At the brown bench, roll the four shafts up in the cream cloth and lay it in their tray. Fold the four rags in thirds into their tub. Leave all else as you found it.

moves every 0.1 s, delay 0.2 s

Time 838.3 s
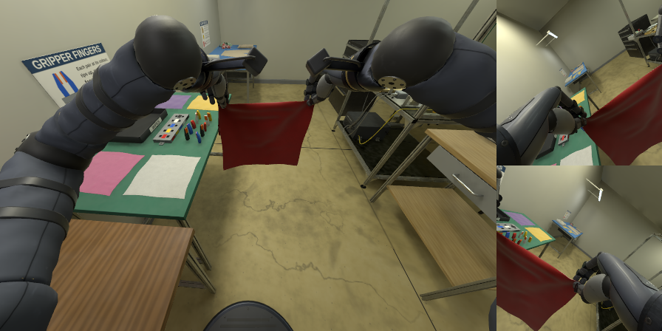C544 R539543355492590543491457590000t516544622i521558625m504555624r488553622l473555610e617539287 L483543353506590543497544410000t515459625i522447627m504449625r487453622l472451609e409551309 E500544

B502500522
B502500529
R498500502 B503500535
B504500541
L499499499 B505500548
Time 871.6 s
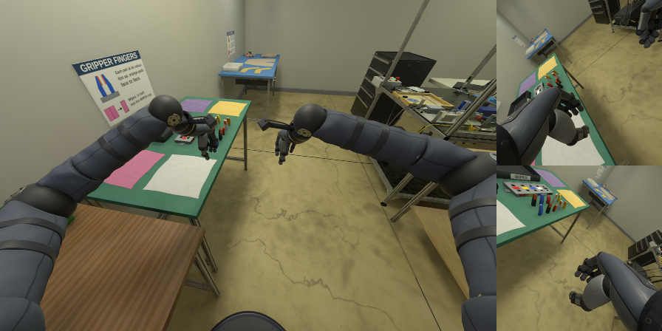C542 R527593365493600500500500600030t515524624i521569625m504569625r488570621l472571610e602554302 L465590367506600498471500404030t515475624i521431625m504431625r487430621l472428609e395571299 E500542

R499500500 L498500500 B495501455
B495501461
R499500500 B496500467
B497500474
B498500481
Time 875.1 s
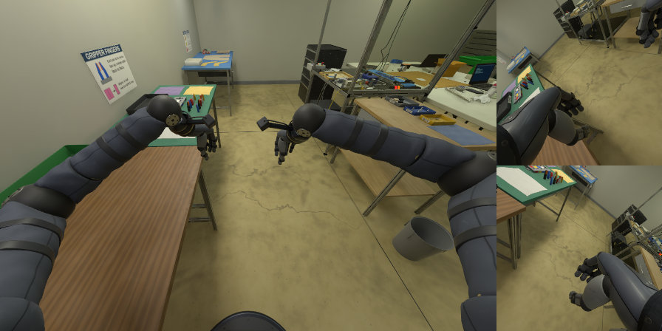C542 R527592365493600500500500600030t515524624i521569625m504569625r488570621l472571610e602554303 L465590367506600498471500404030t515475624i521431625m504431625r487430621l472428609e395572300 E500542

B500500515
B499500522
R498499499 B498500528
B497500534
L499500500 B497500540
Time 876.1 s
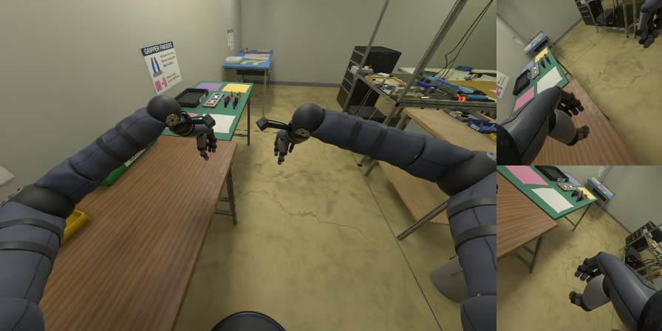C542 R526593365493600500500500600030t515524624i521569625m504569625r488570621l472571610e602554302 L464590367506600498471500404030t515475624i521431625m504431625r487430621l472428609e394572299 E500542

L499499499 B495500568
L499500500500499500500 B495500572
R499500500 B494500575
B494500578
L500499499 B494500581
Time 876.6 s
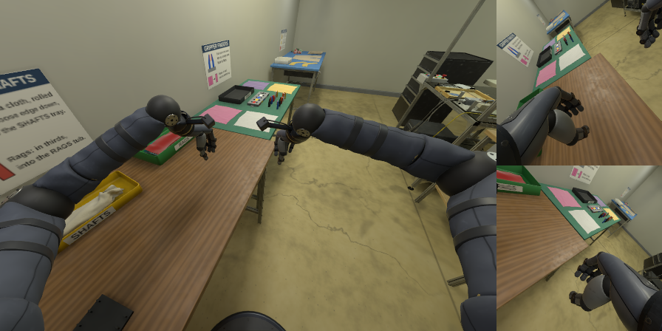C542 R526593365493600500499500600030t515524624i521569625m504569625r488570621l472571610e602554302 L464590367506600498471500404030t515475624i521431625m504431625r487430621l472428609e394572298 E500542

B494499584
B494499586
B494499587
B493499587
B493499587
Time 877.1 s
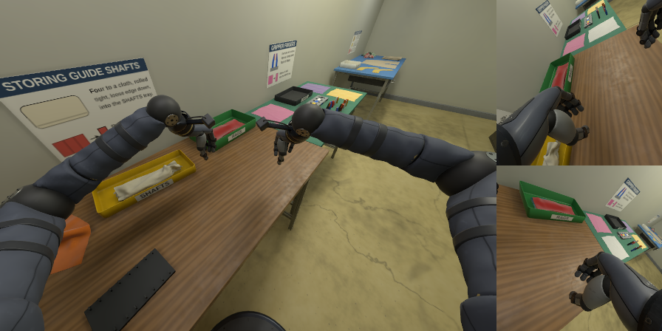C542 R526593365493600500499500600030t515524624i521569625m504569625r488570621l472571610e602554303 L464590367507600498471500404030t515475624i521431625m504431625r487430621l472428609e394571299 E500542

R500499499 B493499588
B494499588
B494499587
B494499585
L500500499 B494500583
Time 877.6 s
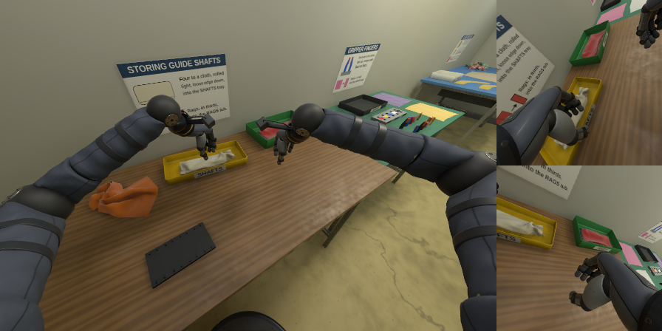C542 R526593365493600500499500600030t515524624i521569625m504569625r488570621l472571610e602554303 L464590367507600498471500404030t515475624i521431625m504431625r487430621l472428609e394571299 E500542

B494500581
B494500579
B494500577
B495500574
B495500570
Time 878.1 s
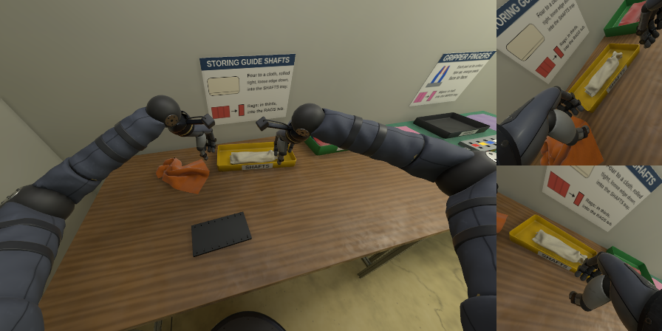C542 R526593365493600500499500600030t515524624i521569625m504569625r488570621l472571610e602554303 L464590367507600498471500404030t515475624i521431625m504431625r487430621l472428609e394572299 E500542

B495500565
L501499500 B495500561
B496500557
R501500500 B496500552
R501500500 L501500500 B497500546
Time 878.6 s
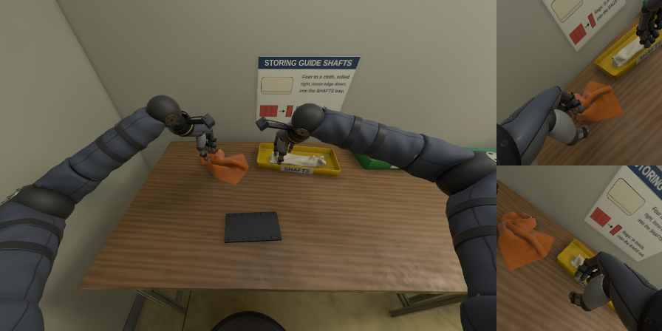C542 R526592365493600500499500600030t515524624i521569625m504569625r488570621l472571610e602554303 L464590367507600498471500404030t515475624i521431625m504431625r487430621l472428609e394572299 E500542

B497500541
B497500536
R501500500 B497500530
B498500524
R501500500 L501500500 B499500518
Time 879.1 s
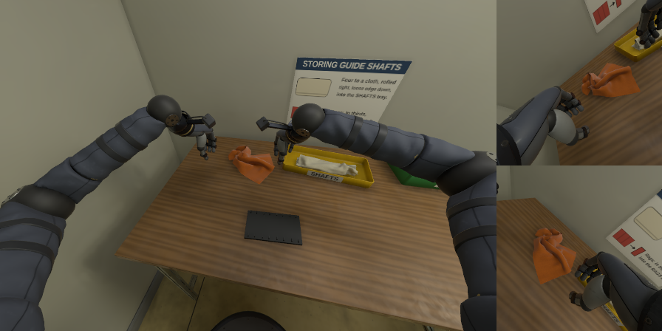C542 R526592365493600500499500600030t515524624i521569625m504569625r488570621l472571610e602554303 L464590367507600498471500404030t515475624i521431625m504431625r487430621l472428609e395572299 E500542

R502500500 L501500501500501500500 B499500513
R502500500500501500500 L502500501
hold
R500499499500500500500
L500500500
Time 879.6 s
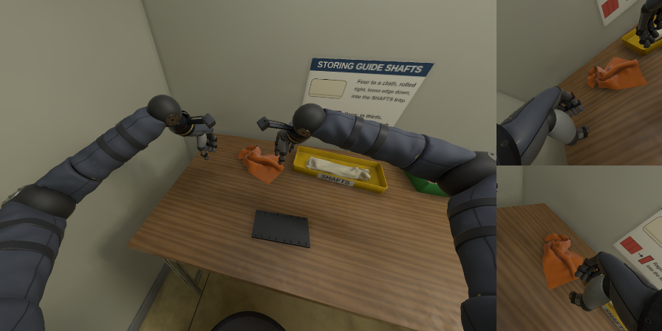C542 R527592365493600500500500600030t515524624i521569625m504569625r488570621l472571610e602554303 L465590367507600498471500404030t515475624i521431625m504431625r487430621l472428609e395572299 E500542

hold
hold
L509504516502500500500t500502500i500498500m500498500r500498500l500498500
L518508532504500500500t500504500i500497500m500497500r500496500l500497500
L522511538504500500500m500497500r500497500l500497500
L522511539504500500500t500504500i500497500m500496500r500497500l500496500
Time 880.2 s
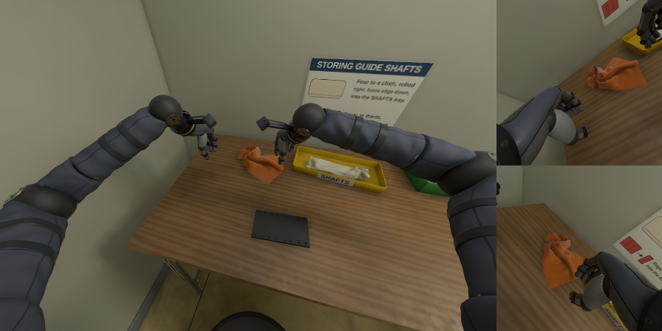C542 R527592365493600500500500600030t515524624i521569625m504569625r488570621l472571610e602554303 L467591372507600500470502404032t515476624i521430625m504430625r487429622l472427609e400572303 E500542

L521511538505500500500
L521511537505500500500t500504500i500496500m500497500r500497500l500497500
L520514537505499499500m500498500
L521516536505499499500t500504500i500496500m500497500r500496500l500497500
L520521534505500500500
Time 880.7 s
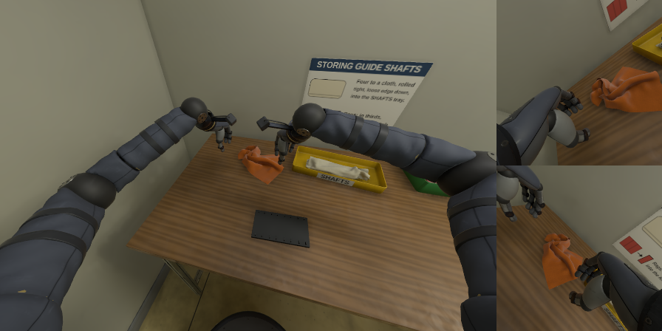C542 R527592365493600500500500600030t515524624i521569625m504569625r488570621l472571610e602554303 L478597392507600507470508405042t515482624i521425625m504425625r487424622l472422610e416573310 E500542

L520523532505500501500t500504500i500497500m500496500r500496500l500496500
L520527530505499502500
L519527527505499501500i500498500
L511518516504500501500
L504507506
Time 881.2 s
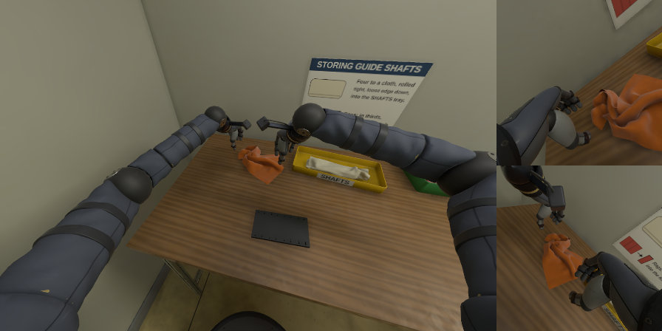C542 R527592365493600500500500600030t515524624i521569625m504569625r488570621l472571610e602554302 L489609410505599514471515406051t514486624i521421625m504420626r487420622l472418610e436574314 E500542

hold
hold
hold
L500500500
L500502502500497500500t501496500i500502500m500501500r500501500l500501500
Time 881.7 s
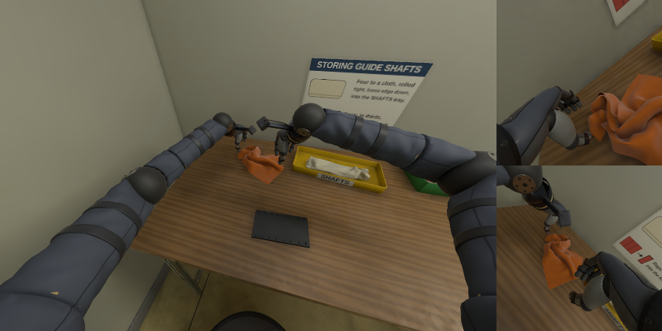C542 R527592365493600500500500600030t515524624i521569625m504569625r488570621l472571610e602554303 L491612413505598517471517406052t515487624i521420625m504420626r487419622l472417610e438575314 E500542

L501506506500491499500t501491500i500504500m500502500
L503509509501488499500t500497500i500501500m500501500r500503500l500503500
L505510511501487500500t500493499i500504500m500503499
L504511511501487501500t500501500i500501500m500501500r500503500l500503500e528490501
L503511509501486500500t500495500i500503500m500502500r500502500e528489500
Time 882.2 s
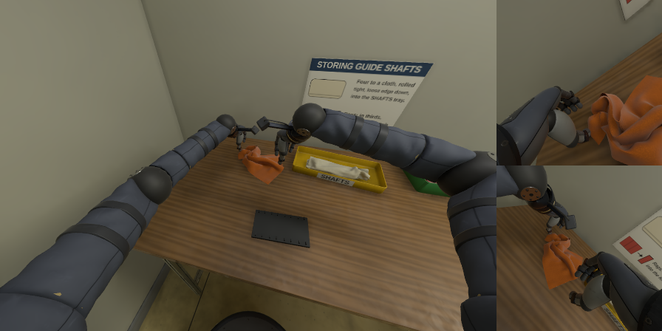C542 R527592365493600500500500600030t515524624i521569625m504569625r488570621l472571610e602554303 L491615416504598518483518403045t515481624i521422625m504421625r487421622l472420610e446574314 E500542

L501512507501489500500t500502500m500503500r500502500e527492498
L501513504t500496500i500503500m500501500l500501500e521496497
L501514502t500502500i500501500m500502500r500501500l500501500e515499497
L500516501r500501500
L500513500
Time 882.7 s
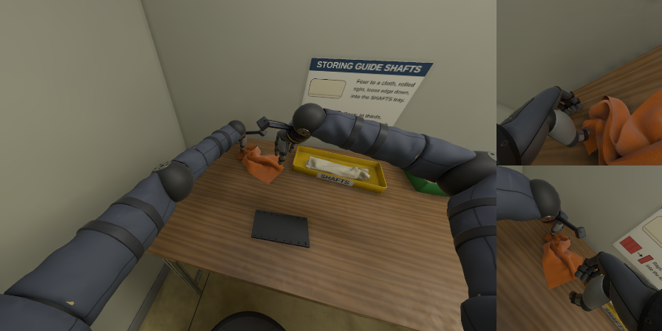C542 R527592365493600500500500600030t515524624i521569625m504569625r488570621l472571610e602554303 L492622420500598519500519402038t515478624i521426625m504424625r487424622l472422610e458570314 E500542

L500506499
Lt500501500
hold
Lt500502501
L500501500t500499500i500501500r500506500l500506500
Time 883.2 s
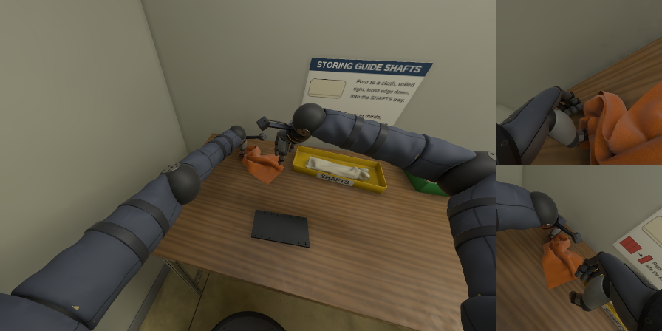C542 R527592365493600500500500600030t515524624i521569625m504569625r488570621l472571610e602554303 L492626420500598519499519402039t515479624i521426625m504425625r487425622l472422610e460571313 E500542

L500501498t500494499i500504499m500502499
L500502497t500496500i500505500m500505500l500504500
L499502497l500502500
L500501496t500499501i500503501m500504501r500504500l500504500
L500501496t500498500i500504500m500505500
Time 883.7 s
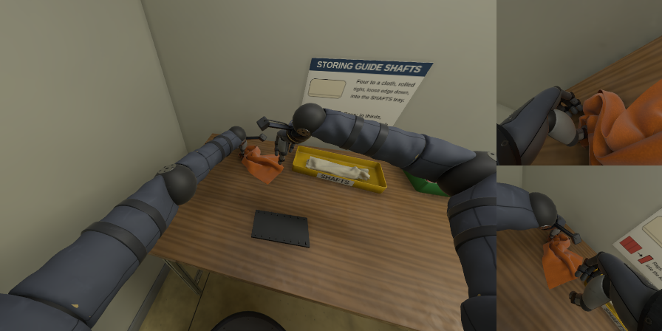C542 R527592365493600500500500600030t515524624i521569625m504569625r488570621l472571610e602554303 L492626419500598519499519402029t515474624i521430625m504429625r487431622l472428610e456572314 E500542

L500502497t500498501i500505500m500505500r500505500l500506500
L499502497t500498501i500505500m500505500r500504500
L499502496t500498501i500505500m500505500r500505500l501506500
L500502496t500497500i500505500m500505500r500504500
L500502497t500497500i500505500m500505500r500505500l500505500
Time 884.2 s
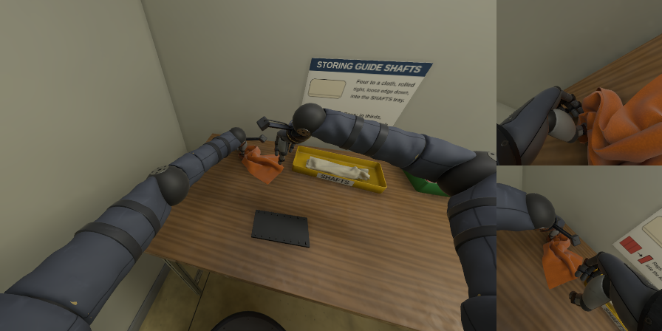C542 R527592365493600500500500600030t515524624i521569625m504569625r488570621l472571610e602554303 L492626417500598519499519402016t515468624i521437625m504436625r487437622l472436610e451574314 E500542

L500502497t499497500i500505500m500505500
L500502497i500506500m500505500r500505500l500506500
L500502497t499498501i500506500m500506500r500505500l500506500
Lt500498501i500506500m500506500r500505500l500506499
L499501499t500498501i500507499m500506500r500506500l500506499
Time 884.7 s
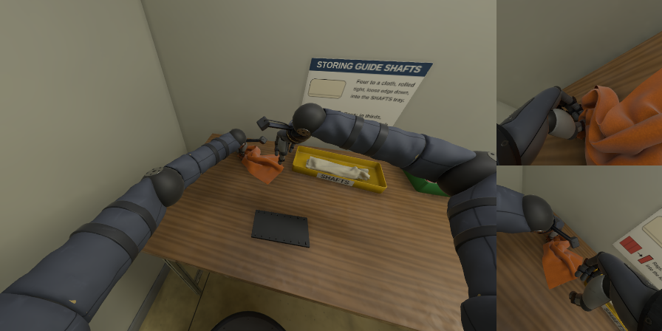C542 R527592365493600500500500600030t515524624i521569625m504569625r488570621l472571610e602554303 L492627415500598519500519402002t515461624i521445626m504444626r487445622l472444610e448575314 E500542

Lt500496500i500508498m500507499r500506500l500506500
Lt500499500m500508499r500505500
Lt500492498i499507498m500505498
Lt501484494i498511496m501506496
Lt502478492i498514495m501507496
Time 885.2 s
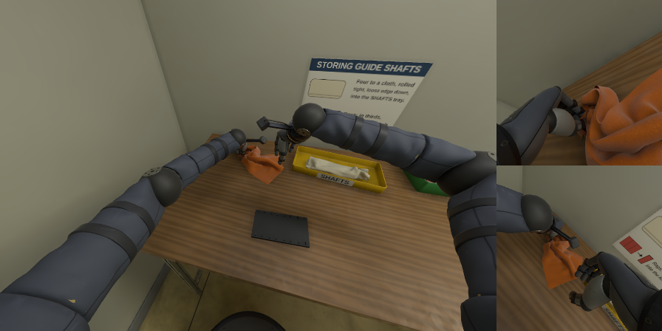C542 R527592365493600500500500600030t515524624i521569625m504569625r488570621l472571610e602554303 L492626415500598519499519402000t515462625i522448626m503448627r487453622l472451610e448575314 E500542

Lm501508496
L500495500e497494501
L500485500
L500477499t502478492
L500475496
L501475495
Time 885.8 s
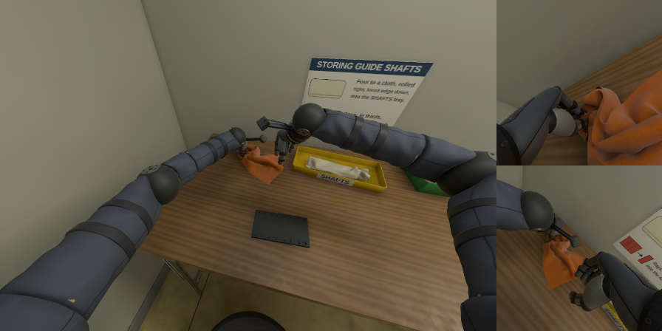C542 R527592364493600500500500600030t515524624i521569625m504569625r488570621l472571610e602554302 L492623414500598519500519402000t515462625i522449626m504447627r487453622l472452609e446572315 E500542

L502477495
L501485497
L500493499
hold
hold
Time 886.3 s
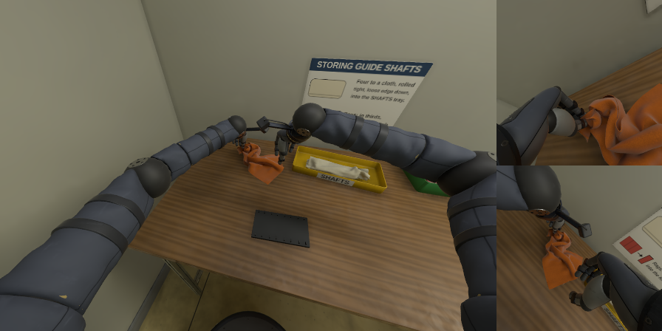C542 R527592365493600500500500600030t515524624i521569625m504569625r488570621l472571610e602554303 L493612413500598519500519402000t515462625i522449626m504447627r487453622l472452609e442569316 E500542

hold
hold
R503495498500502503500l500501500 L502484497502499499500
R506491496500504506500r500501500 L504467494504498499500
R508488495501505507500 L503458493505498499500e488483502
R508488495501505507500t500499500i500501500m500501500 L504459492505499499500e489481502
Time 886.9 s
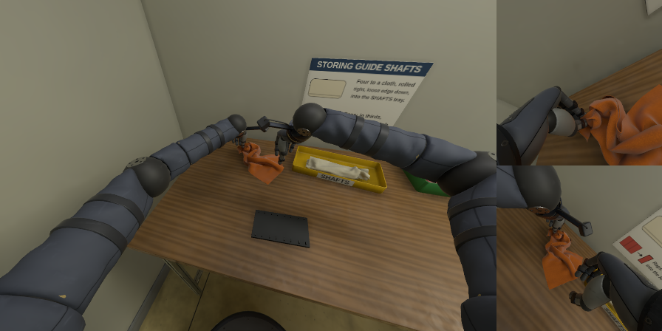C542 R527591364490600500502500600030t515524624i521569625m504569625r488570621l472572610e604554301 L493608412501598521501521402000t515462625i522449626m504447627r487453622l472452609e440566316 E500542

R507488496501505507500 L503460493505499499500
R506490496500504507500l500501500 L504460494504499499500
R507490496500504507500 L503459494504498499500
R507489496500505507500 L503459494505498499500
R506489497501506507500 L503458493505498500500
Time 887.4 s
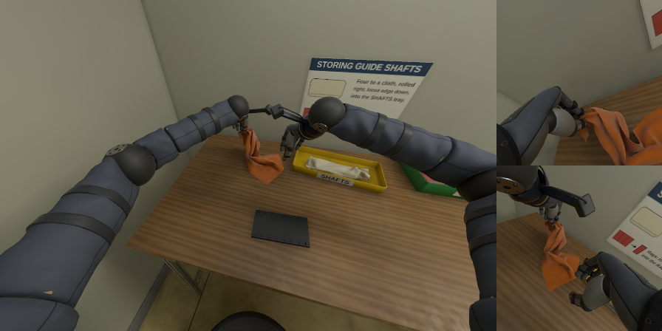C542 R531585362477597503511500599032t515524624i521570625m504570625r488571622l472573610e610554297 L495586409502596529503529404000t515462625i522449626m504447627r487453622l472452609e436557316 E500542

R505489497502506508500r500501500 L503457494506498500500e500479500
R505490497502506508500 L504457494506498500500e499478498
R505490498502506508500 L504457494506498500500
R505490498502506508500 L504457494507498500500
R504490498502506508500t500499500i500501500m500501500l500501500 L503457494507498500500
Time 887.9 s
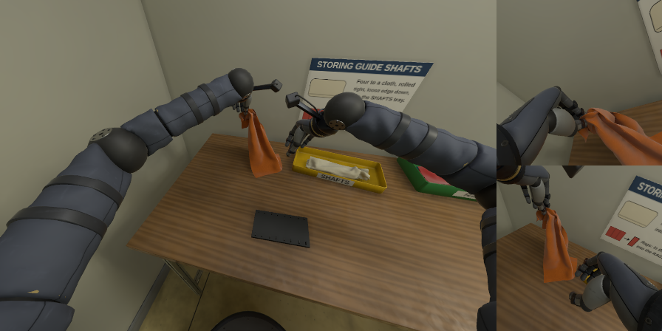C542 R533580361466594508520499598032t515524624i521570625m504570625r488571622l472573610e613555293 L497565406501592539507538408000t515462625i522449626m504447627r487453622l472452609e435549316 E500542

R504490498502506508500 L503456494507497500500
R504491498502506508500 L503457494506497500500e507479497
R504491498502506509500 L503459494506498500500e505478496
R503492498502506508500 L503460495507498500500
R502493498503505507500 L502462496507497500500
